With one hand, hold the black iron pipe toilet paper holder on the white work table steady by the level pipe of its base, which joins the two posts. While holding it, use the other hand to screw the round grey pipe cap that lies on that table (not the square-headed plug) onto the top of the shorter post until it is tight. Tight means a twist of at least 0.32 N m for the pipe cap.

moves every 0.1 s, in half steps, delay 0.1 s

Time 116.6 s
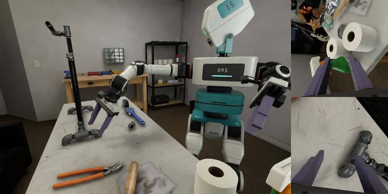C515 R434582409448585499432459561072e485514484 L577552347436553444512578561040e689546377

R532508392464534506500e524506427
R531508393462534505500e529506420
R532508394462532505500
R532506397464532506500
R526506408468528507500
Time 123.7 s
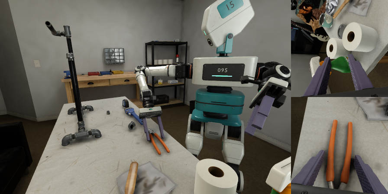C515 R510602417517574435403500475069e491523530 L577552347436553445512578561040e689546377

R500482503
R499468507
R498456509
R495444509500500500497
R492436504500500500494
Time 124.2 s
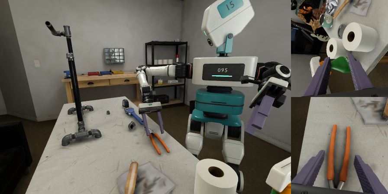C515 R510594419516574435403500475069e492523534 L577552347436553445512578561040e689546377

R489440485502502501500
R482454462503506500490
R475472436503510500500
R470486416504512501497
R469494405504512501500
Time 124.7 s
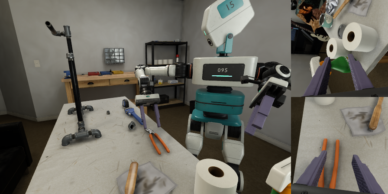C515 R505581409513576436402500480056e490522529 L577552347436553444512578561040e689546377

R467498401504514501500e475474392 Le500500500
R466498400504514501500
R464496398504514501500
R467500401504514501500
R466498400503514503500
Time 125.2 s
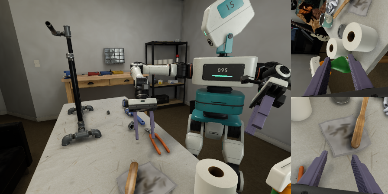C515 R496580381505579439400501492056e484516499 L577552347436553444512578561040e689546377

R466500400504514501500e518486393
R466500402504514501500
R469498412503512503500
R473500426502510501500
R479500447502508501500
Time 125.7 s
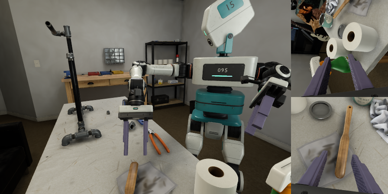C515 R487580356498582442400500504056e489513471 L577552347436553444512578561040e689546377

R485500467
R491500485499502502500
R495500496499502502500
hold
hold
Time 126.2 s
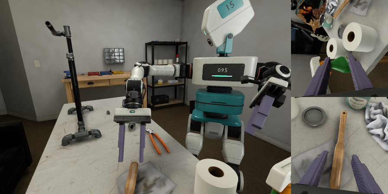C515 R485580349496582443400500507056e493514462 L577552347436553444512578561040e689546377

R500508497
R498518496
R499530492
R496538489
R497542487
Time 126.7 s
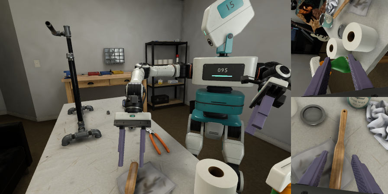C515 R484586348496582443400500507056e494517460 L577552347436553444512578561040e689546377

R499542489
R499536492
R499530494
R499524494
R500520497500498500460
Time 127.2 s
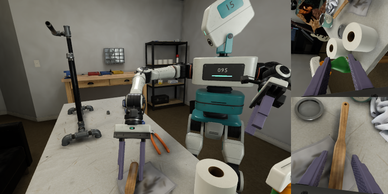C515 R484594345496582443400500507056e495522457 L577552347436553444512578561040e689546377

R498512499500500500460
R500508500500500500460
R501504498500500500460
R500502500500500500471
R500502500
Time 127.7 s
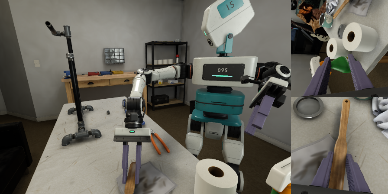C515 R484597345496582443400500507029e496524456 L577552347436553445512578561040e689546377

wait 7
R500498500
R500492500
R500478500
R500462503
R500452518500498500500
R502450538500496500500
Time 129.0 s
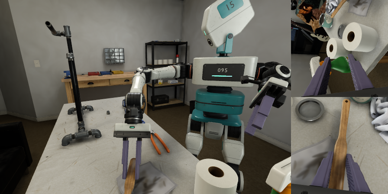C515 R484590347496582443400500506029e494520459 L577552346436553445512578561040e689546377

R506456565500492500500e465468567
R511466587498488499500e461472592
R513476607498486499500
R513484619501486498500
R514490622501484498500
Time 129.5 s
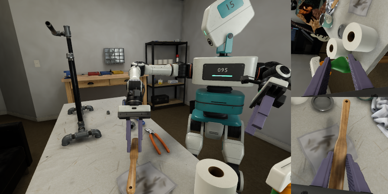C515 R487582372501582442400499496029e485514485 L577552346436553445512578561040e689546377

R514496622501484498500
R514502622501484498500
R514508622503484500500
R515514621502484501500
R514520615500486500500
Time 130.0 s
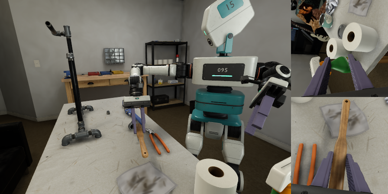C515 R491583405509582443402499482029e486519518 L577552346436553445512578561040e689546377

R511528597501488498500
R509536577501490498500
R505544551501494498500
R503546528501496498500e510508516
R501540511e502506501
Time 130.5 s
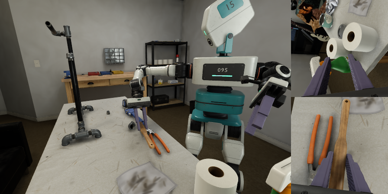C515 R493593423515582445403500474029e492522534 L577552347436553444512578561040e689546377

R497530503e501504496
R499518502
R500508500
hold
R500502500
hold
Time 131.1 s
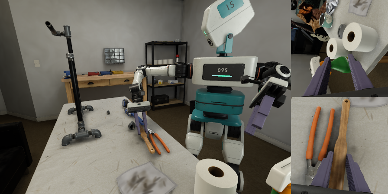C515 R493597424515582445403500474029e492523533 L577552347436553445512578561040e689546377

hold
R500502500500500500516
R500500500
hold
R500498500
R500492500
R499484502
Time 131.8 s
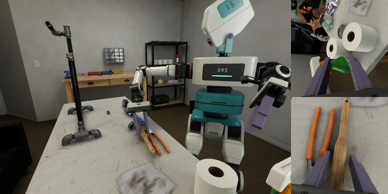C515 R493597424515582445403500474045e492523533 L577552346436553445512578561040e689546377

R496468507
R497454513
R496438520
R492424529
R488414537
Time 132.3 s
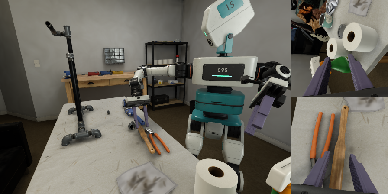C515 R493587427515582445403500474045e495524538 L577552346436553445512578561040e689546377

R490410541
R491416539e514514517
R492430532e510514513
R492450522e503508503
R496468515
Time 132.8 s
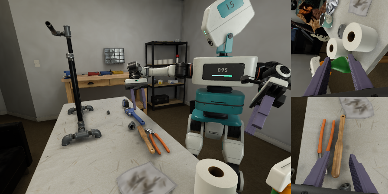C515 R490564437515582444403500474045e500526545 L577552347436553445512578561040e689546377

R498484506
hold
hold
R500500500
hold
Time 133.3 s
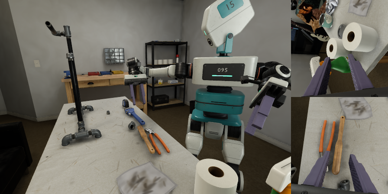C515 R489560439515582445403500474045e500527545 L577552347436553445512578561040e689546377

hold
hold
hold
hold
hold
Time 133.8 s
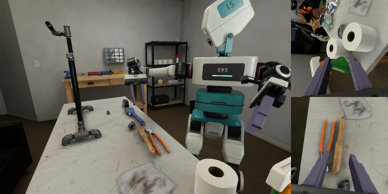C515 R489560439515582445403500474045e500527545 L577552347436553445512578561040e689546377

done
